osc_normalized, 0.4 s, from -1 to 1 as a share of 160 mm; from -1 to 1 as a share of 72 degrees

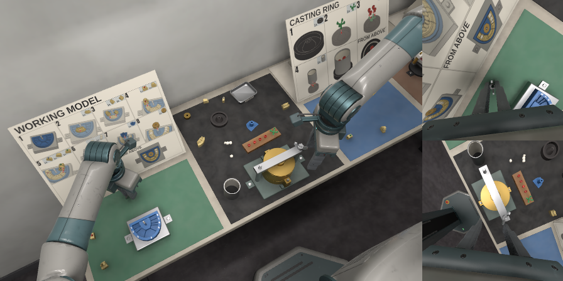R 412 -82 977, 1 0 -100, 83 -56 0, 60. L 611 436 867, 0 0 -100, -79 -62 0, 16. Base. Camera 161 344 1810, 45 -20 -87, -47 -88 -4

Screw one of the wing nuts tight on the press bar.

[0.044, 0.219, 0.001, -0.002, 0.003, 0.079, 0.07, 0.000, 0.003, -0.002, 0.000, 0.000, 0.000, 1.00, 0.000, 0.000, 0.000]
